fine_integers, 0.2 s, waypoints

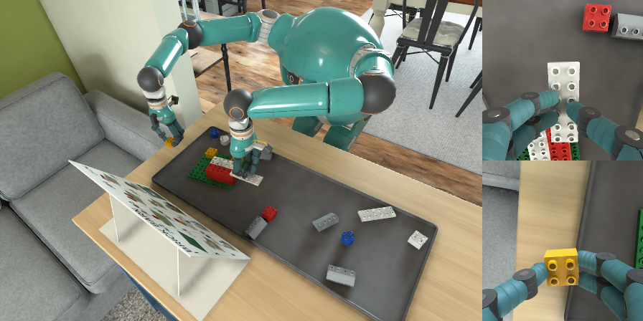R 655 -120 73, 1 0 -100, -41 91 0, 25, tips 0 -22 145, 12 20 146, -12 21 145. L 573 193 103, -1 1 -100, 96 28 0, 7, tips 0 12 146, 12 -12 147, -12 -12 147. Base. Camera 921 679 775, -39 -57 -72, -77 63 -8
65487,-11979,7312,-6649,30650,2,2495,0,-2174,14500,1152,2001,14568,-1151,2060,14523,57345,19318,10349,-18751,-25085,-62,669,0,1206,14599,1152,-1190,14697,-1151,-1156,14736,0,0,0

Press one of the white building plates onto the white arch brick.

65496,-11985,7298,-6647,30649,13,1016,0,885,13068,1152,-672,13300,-1152,-347,13519,58704,13867,10137,-17615,-25994,9,0,0,-60,14022,1152,-209,14302,-1151,-12,14269,9,-10,-3
